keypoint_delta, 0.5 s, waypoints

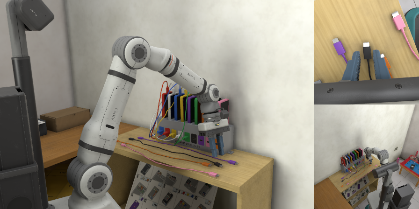R 213 479 1158, 13 96 -23, -87 0 -49, 22. Camera 532, -1 24 97, 100 4 0

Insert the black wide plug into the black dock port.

R497539502502501502503501500
